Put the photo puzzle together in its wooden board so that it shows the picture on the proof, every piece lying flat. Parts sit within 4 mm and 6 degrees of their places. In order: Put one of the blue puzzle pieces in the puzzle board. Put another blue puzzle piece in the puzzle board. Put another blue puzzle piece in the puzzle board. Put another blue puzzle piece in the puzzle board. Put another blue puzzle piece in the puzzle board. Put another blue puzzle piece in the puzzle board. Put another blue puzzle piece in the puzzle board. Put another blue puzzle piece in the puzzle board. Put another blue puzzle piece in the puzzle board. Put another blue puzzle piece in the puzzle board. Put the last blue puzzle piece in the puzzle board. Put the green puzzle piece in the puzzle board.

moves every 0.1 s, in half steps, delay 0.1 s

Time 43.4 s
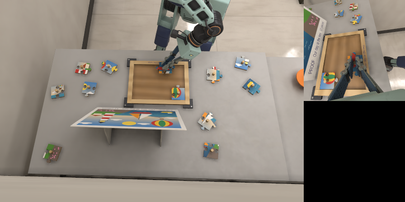C570 R511712371446584492485500599010e493588393

hold
hold
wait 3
R501502498
R501506498
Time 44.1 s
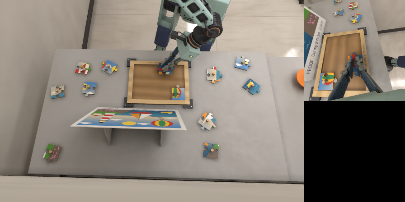C570 R511713371446584492485500599010e493589393

R500506497
R500504497
R500504500
R502504501
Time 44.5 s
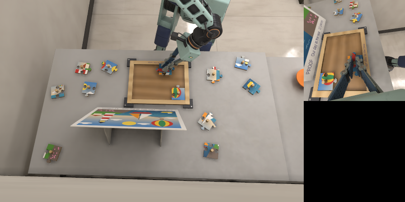C570 R512714371446584492485500599010e493590392

R502504501
R500506500
R498506499
hold
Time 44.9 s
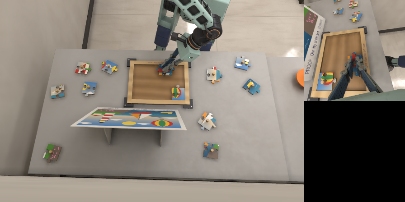C570 R512715371446584492485500599010e493591391

hold
hold
R500502500
R500504500
R500506500
